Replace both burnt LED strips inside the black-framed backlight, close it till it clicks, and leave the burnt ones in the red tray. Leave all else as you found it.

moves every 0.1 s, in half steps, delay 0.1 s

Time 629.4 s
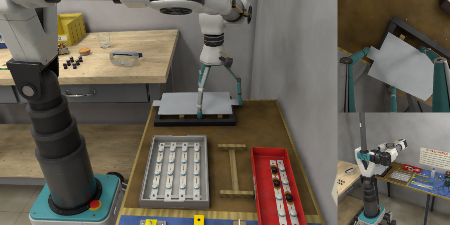C532 R528625469500600500400500510161t500414701i576544700m424543700e501518391

hold
R497496501
R497490501
R497480501
R499464502
R499452502
R499452502i490497503m510497503
R497462501
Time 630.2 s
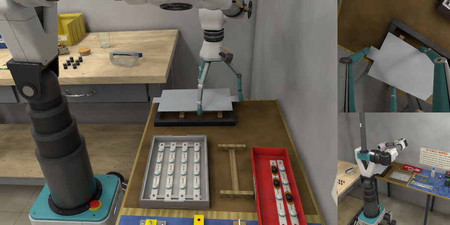C532 R528619469500600500400500510161t500414701i576544700m424543700e501514390

hold
hold
R497496501
hold
hold
R494498493499494502500
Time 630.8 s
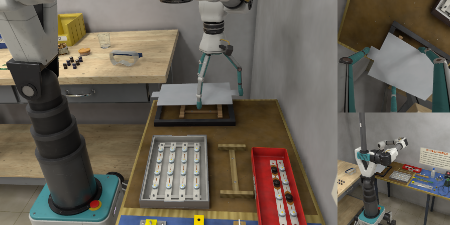C532 R528616468500600500400500510162t500414701i577544700m424544700e501512389

R489498483499486502500
R481498465499474504500
R470498448497460503500
R461498428496444505500
R452498412493430506500
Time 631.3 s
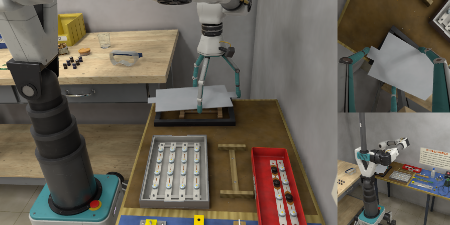C532 R524616461499600499401499489162t500414701i577544700m424544700e500511382

R448496399493422508500
R446496394493416508500t500504501i489496502m511497502e476480416
R444496394493414508500
R441498395493412508500
R441498395493412508500
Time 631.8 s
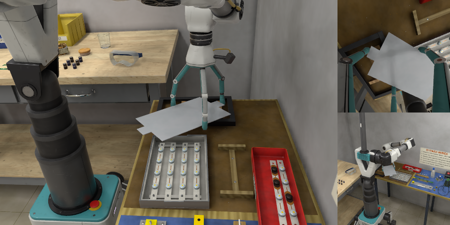C532 R513616438497600493424493435162t500414701i576544700m424544700e494507365

R441498395493412508500
R443498395493414508500
R444498398493418508500i490497502e455480426
R449502408493430508500
R458506424493444506500
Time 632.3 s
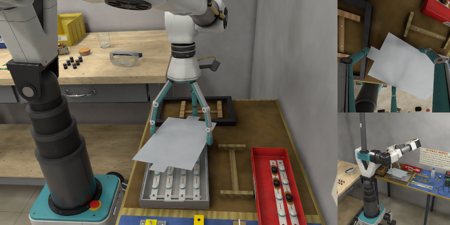C532 R501616416499599487475487404162t500415701i577545700m424544700e485504348

R471514451496462505500
R484522475497478503500
R492516493
hold
R497502501t500503501i489497503
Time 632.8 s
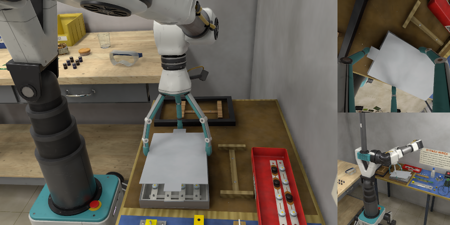C532 R497619409499599485492485401162t500415701i577545700m424544700e483505344

hold
hold
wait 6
R499500502
R499506502
R499510502
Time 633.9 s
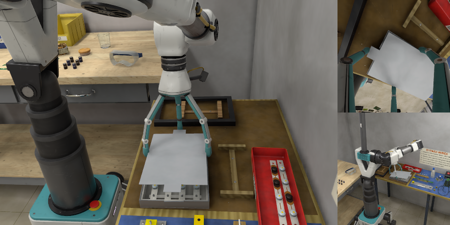C532 R497620409499599485492485402162t500414701i577545700m424544700e483505344

R499510502
Rt500503500
hold
Ri488497502
hold
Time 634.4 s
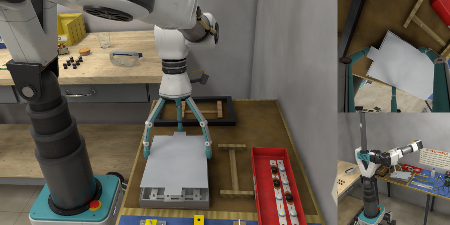C532 R498621409499599485492485402162t500414700i576545700m424544700e483506344

Ri489498502
hold
Rt500501500i495499501m505498501
Rt500499500i500499500m501500500
Ri501500500m499501500
Rt500498500i501501500m499501500
Rt500498500i501501500m498501500
Rt500497500i502502500m498501500
Rt500491499i507504499m493504498
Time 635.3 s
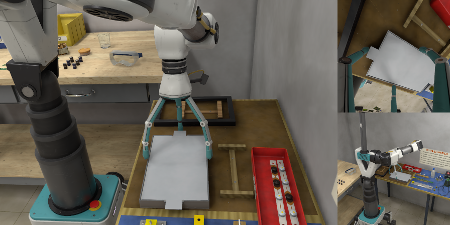C532 R498621409499599485492485402169t500411700i579547699m420546700e483506345

Rt500490498i507503499
Rm495503499
hold
Rm499500500
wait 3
R497488501
R499474504501502498500t500497498i502501498m498501498
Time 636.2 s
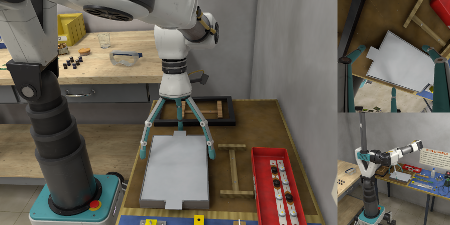C532 R498621409499599485492485402175t500401698i586550698m414550698e483506345

R504456517503512499500t500492495i507504495m494504495
R511446532503526497500
R523458558503548497500e520486533
R532478580504566495500
R539494596505580493500
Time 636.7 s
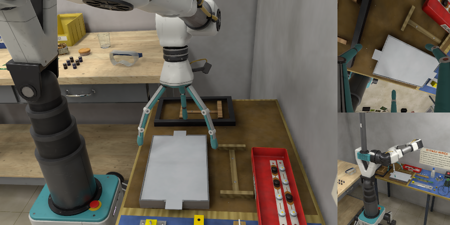C532 R500614415498599487475487404175t500393693i593554693m408553693e485503348

R539502600507588492500
R539504600507590492500
R538502599508592490500e533518561
R538502599508592490500e532516570
R539502600506592489500
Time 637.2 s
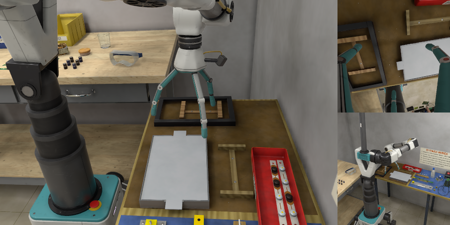C532 R508614435496600493422493437175t500393693i593554693m408553693e493507363

R539502600507590492500
R536504597507586492500
R534506587507576492500
R528510574505564493500
R518516554504544495500
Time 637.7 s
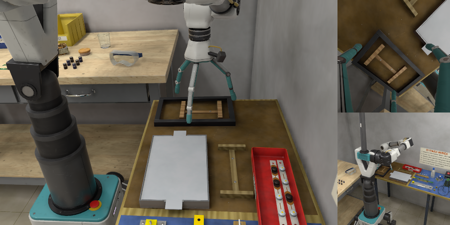C532 R517615455499600499400499494175t500393693i593554693m408553693e498510377

R509522533501526496500
R503518514
R500510504501504498500
R499502502
hold
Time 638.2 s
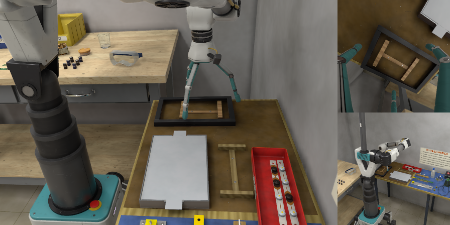C532 R519619461501600500400501510175t500393693i593554693m408554693e499512381

hold
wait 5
R497506501
R499514502
R499522504500498500500
R499526504
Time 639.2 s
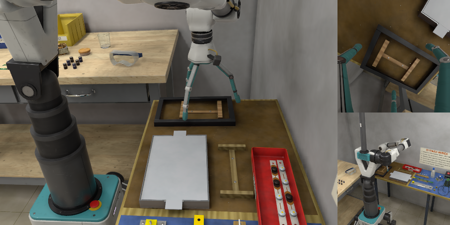C532 R519620461501600500400501510175t500393693i593554693m408554693e499514381

R499524504
R499520502
R498512499
R498506499
hold
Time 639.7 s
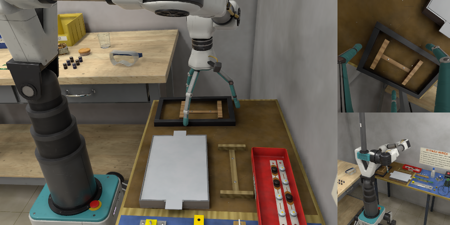C532 R519625461501600500400501509175t500393693i593554693m408554693e499516382

hold
hold
Rt500505503i494497504m504498503
Rt500511506i490494506m509495506
Rt500511506i489494506m509494506
Rt500510504i491495503m509494504
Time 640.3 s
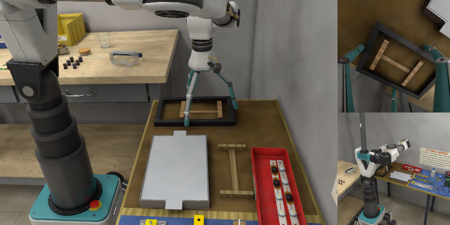C532 R519625461501600500400501509175t500401698i585549698m415549698e499516382

Rt500500499i498499501m501499501
Rt500505501i491494503m509495503
Rt500511503i484490506m516491505
Rt500512504i483489505m517491505
Rt500512504i483491505
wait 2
R497490503
R497480503
R499462502e501476498
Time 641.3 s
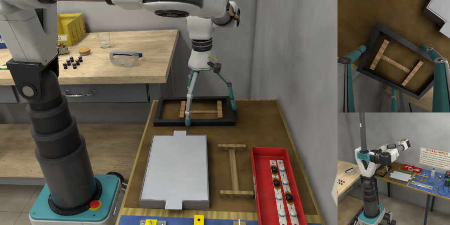C532 R519625461501600500400501509175t500404698i583548699m416548699e499516382

R499450502
R499450502
R497460501
R499476502
hold
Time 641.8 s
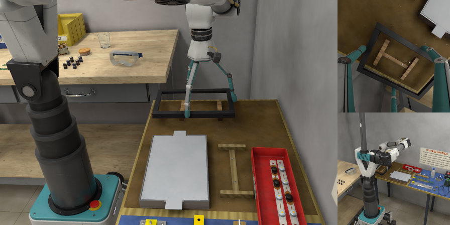C532 R519616461501600500400501509175t500404698i583548699m416548699e499510381

hold
hold
R494498493500494500500
R491498484500488500500
R485498465500474500500
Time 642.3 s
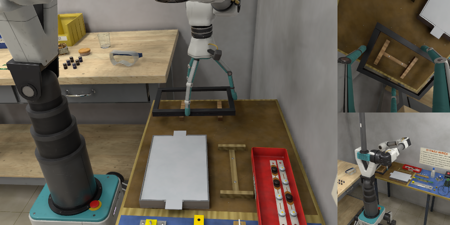C532 R519616460501600500400501506175t500404698i583548699m416548699e499510379

R479496447500462500500
R472496427500446500500
R465496410499432502500m516493504
R461498400499422502500
R459498393499416502500e456488400
